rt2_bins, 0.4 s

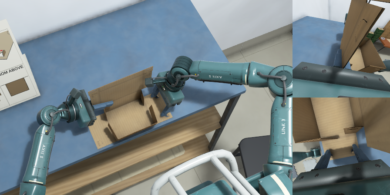R 510 -106 20, 0 34 -94, 100 2 1, 69. L 559 59 76, 4 -93 -37, -100 -2 -7, 1. Base. Camera 2 176 1262, 40 -18 -90, -40 -92 1

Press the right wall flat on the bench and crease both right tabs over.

0 128 120 130 128 128 128 93 128 128 128 128 128 128 255 128 128 128
